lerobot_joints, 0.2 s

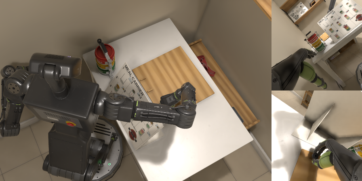R joints 56 83 -96 84 123 -74 -137, 243 -469 61, 0 0 -100, -53 85 0, 17, tips 15 32 125, 23 66 125, 4 63 122, -10 41 66, -22 39 59. L joints -34 12 38 132 86 -85 -66, 233 250 144, 21 -31 -93, -55 75 -37, 96, tips 15 12 123, 21 -106 124, 4 -106 125, -13 -107 122, -28 -104 102. Torso joints 471. Base. Camera -356 -372 1650, 39 6 -92, 24 -97 4
{"right_j1.pos": 55.7, "right_j2.pos": 83.3, "right_j3.pos": -95.8, "right_j4.pos": 83.8, "right_j5.pos": 122.8, "right_j6.pos": -73.8, "right_j7.pos": -137.3, "right_grip.pos": 18, "right_thumb_x.pos": 15.2, "right_thumb_y.pos": 32.4, "right_thumb_z.pos": 125.2, "right_index_x.pos": 23.2, "right_index_y.pos": 65.8, "right_index_z.pos": 125.1, "right_middle_x.pos": 3.9, "right_middle_y.pos": 62.9, "right_middle_z.pos": 122.0, "right_ring_x.pos": -9.7, "right_ring_y.pos": 40.6, "right_ring_z.pos": 65.7, "right_little_x.pos": -21.5, "right_little_y.pos": 39.3, "right_little_z.pos": 59.4, "left_j1.pos": -34.5, "left_j2.pos": 12.3, "left_j3.pos": 38.1, "left_j4.pos": 132.4, "left_j5.pos": 86.0, "left_j6.pos": -84.7, "left_j7.pos": -66.0, "left_grip.pos": 100, "left_thumb_x.pos": 15.1, "left_thumb_y.pos": 12.0, "left_thumb_z.pos": 123.1, "left_index_x.pos": 21.1, "left_index_y.pos": -105.7, "left_index_z.pos": 124.2, "left_middle_x.pos": 4.0, "left_middle_y.pos": -106.2, "left_middle_z.pos": 125.3, "left_ring_x.pos": -12.5, "left_ring_y.pos": -106.9, "left_ring_z.pos": 121.5, "left_little_x.pos": -28.1, "left_little_y.pos": -104.4, "left_little_z.pos": 102.2, "t1.pos": 470.7, "forward.pos": 0.0, "left.pos": 0.0, "turn_left.pos": 0.0}

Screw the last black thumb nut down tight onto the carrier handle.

{"right_j1.pos": 57.0, "right_j2.pos": 84.1, "right_j3.pos": -94.7, "right_j4.pos": 85.8, "right_j5.pos": 121.0, "right_j6.pos": -76.0, "right_j7.pos": -135.6, "right_grip.pos": 2, "right_thumb_x.pos": 15.6, "right_thumb_y.pos": 52.4, "right_thumb_z.pos": 118.8, "right_index_x.pos": 22.1, "right_index_y.pos": 57.3, "right_index_z.pos": 122.2, "right_middle_x.pos": 3.7, "right_middle_y.pos": 54.1, "right_middle_z.pos": 118.2, "right_ring_x.pos": -9.7, "right_ring_y.pos": 40.7, "right_ring_z.pos": 65.5, "right_little_x.pos": -21.4, "right_little_y.pos": 39.4, "right_little_z.pos": 59.4, "left_j1.pos": -34.5, "left_j2.pos": 12.4, "left_j3.pos": 38.1, "left_j4.pos": 132.3, "left_j5.pos": 86.0, "left_j6.pos": -84.7, "left_j7.pos": -66.0, "left_grip.pos": 100, "left_thumb_x.pos": 15.1, "left_thumb_y.pos": 12.0, "left_thumb_z.pos": 123.1, "left_index_x.pos": 21.1, "left_index_y.pos": -105.7, "left_index_z.pos": 124.2, "left_middle_x.pos": 4.0, "left_middle_y.pos": -106.2, "left_middle_z.pos": 125.3, "left_ring_x.pos": -12.5, "left_ring_y.pos": -106.9, "left_ring_z.pos": 121.5, "left_little_x.pos": -28.1, "left_little_y.pos": -104.4, "left_little_z.pos": 102.2, "t1.pos": 470.7, "forward.pos": -0.2, "left.pos": 0.0, "turn_left.pos": 0.0}
